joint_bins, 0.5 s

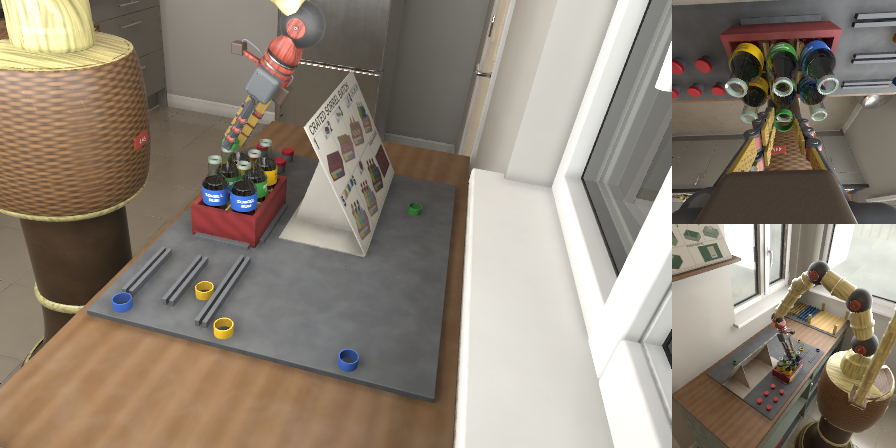R joints 7 24 37 91 -1 57 -1, 437 -54 207, -48 5 -87, -10 -100 0, 30. Torso joints 408. Base. Camera 747 -1034 649, -7 84 -53, 99 14 9

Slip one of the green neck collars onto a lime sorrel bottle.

128 119 133 137 128 111 128 50 128 128 128 128
